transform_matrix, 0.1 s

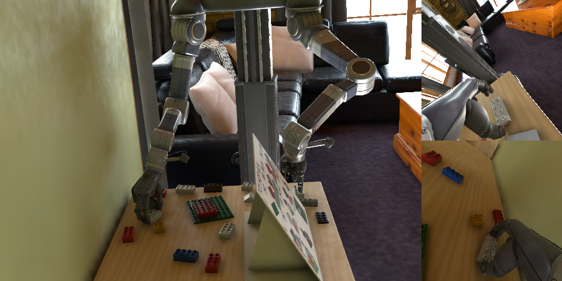R 559 -254 23, 0 0 -100, 95 -31 0, 59, tips 15 9 124, 24 83 125, 6 84 125, -10 40 65, -22 39 59. L 350 194 46, -1 -1 -100, 99 16 -1, 76, tips 15 -1 124, 24 -92 125, 7 -92 125, -10 -40 66, -22 -39 60. Base. Camera 2009 310 777, -92 -22 -32, -21 97 -8
right matrix: 0.312 0.950 0.004 0.559 0.950 -0.312 0.000 -0.254 0.001 0.004 -1.000 0.023; gripper: 0.059; thumb: 0.015 0.009 0.124; index: 0.024 0.083 0.125; middle: 0.006 0.084 0.125; ring: -0.010 0.040 0.065; little: -0.022 0.039 0.059
left matrix: -0.162 0.987 -0.007 0.350 0.987 0.162 -0.005 0.194 -0.004 -0.008 -1.000 0.046; gripper: 0.076; thumb: 0.015 -0.001 0.124; index: 0.024 -0.092 0.125; middle: 0.007 -0.092 0.125; ring: -0.010 -0.040 0.066; little: -0.022 -0.039 0.060
base: 0.000 0.000 0.000

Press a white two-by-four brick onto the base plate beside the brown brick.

right gripper: 0.043; thumb: 0.017 0.045 0.117; index: 0.022 0.066 0.123; middle: 0.006 0.068 0.122; ring: -0.010 0.040 0.062; little: -0.021 0.039 0.056
left matrix: -0.163 0.987 -0.007 0.350 0.987 0.162 -0.006 0.194 -0.004 -0.008 -1.000 0.046; ring: -0.010 -0.040 0.065; little: -0.021 -0.039 0.059
